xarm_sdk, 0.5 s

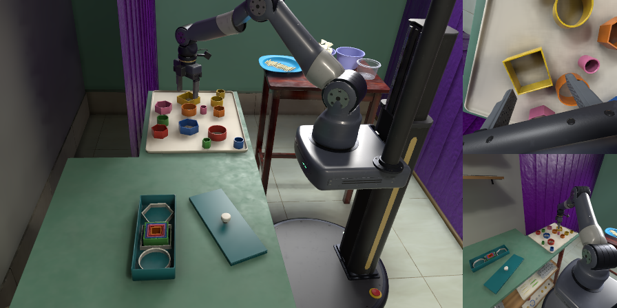R 525 -374 65, 0 0 -100, -65 76 0, 80. Base. Camera 581 1075 754, -14 -82 -56, -99 13 6
arm.set_servo_cartesian([525.2, -374.5, 64.9, -179.9, -0.1, -139.7])
arm.set_gripper_position(618)
base.move(0.0, 0.0, 0.0)

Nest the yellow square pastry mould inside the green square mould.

arm.set_servo_cartesian([521.8, -396.9, 57.0, -180.0, -0.1, -139.2])
base.move(0.1, -0.2, 0.0)
